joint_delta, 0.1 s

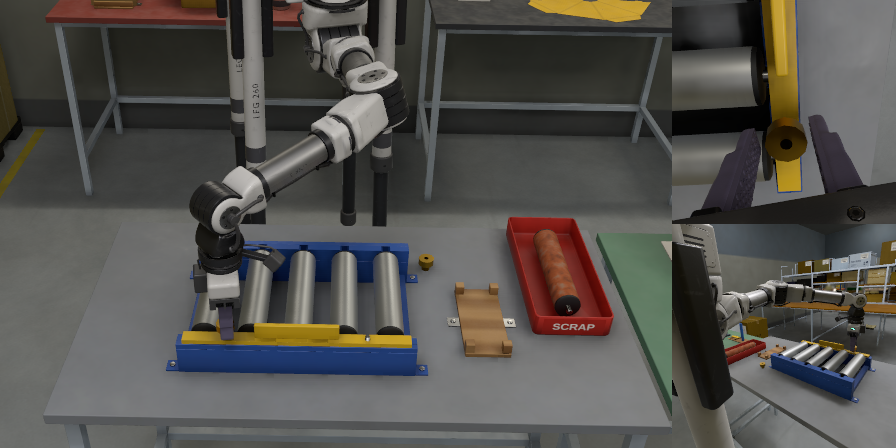R joints -3 98 104 69 77 79 -149, 785 -322 99, 1 -1 -100, 100 -10 1, 39. Torso joints 655. Base. Camera 1815 -417 989, -80 22 -56, 25 97 1

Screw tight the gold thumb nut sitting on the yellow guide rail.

R501501501500499499475461 B500500500
